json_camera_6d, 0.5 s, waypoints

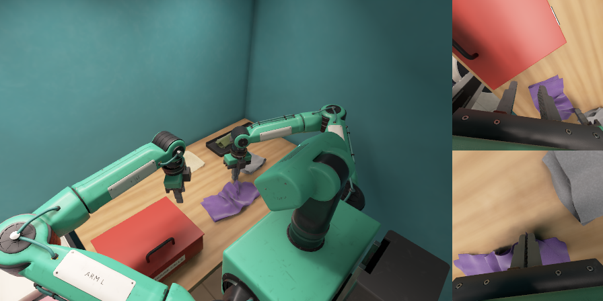R 40 117 1176, -9 82 56, 89 -19 42, 2. L -149 144 868, 4 74 67, 1 -67 74, 35. Base. Camera 841, 3 -79 -61
{"right": {"position": [0.040, 0.117, 1.176], "rotation": [-0.447, -0.540, 0.713, 0.890, -0.186, 0.417], "gripper": 0.002}, "left": {"position": [-0.149, 0.144, 0.868], "rotation": [-0.999, 0.023, 0.039, 0.013, -0.667, 0.745], "gripper": 0.035}, "base": [0.000, 0.000, 0.000]}

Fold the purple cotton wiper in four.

{"right": {"position": [0.064, 0.105, 1.175], "rotation": [-0.449, -0.523, 0.725, 0.881, -0.126, 0.455], "gripper": 0.003}, "left": {"position": [-0.121, 0.122, 0.930], "rotation": [-0.921, -0.234, 0.312, 0.388, -0.617, 0.685], "gripper": 0.035}, "base": [0.000, 0.000, 0.000]}
